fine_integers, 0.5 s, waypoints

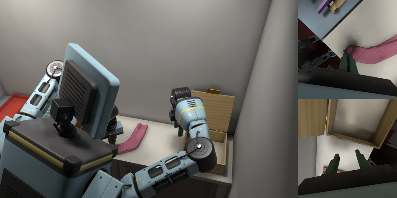R 554 -255 129, 0 -1 -100, -69 -72 1, 50. L 364 3 52, 0 0 -100, 82 -57 0, 4. Base. Camera -280 -633 1072, 64 42 -64, 54 -84 -1
55394,-25514,12885,29074,-11728,-28,4959,36443,274,5244,-27864,-14485,41,412,0,0,0

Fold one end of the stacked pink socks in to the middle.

55404,-25485,12877,29079,-11714,-24,4959,38990,-1657,6249,-26421,-16055,501,23,-10,-8,1
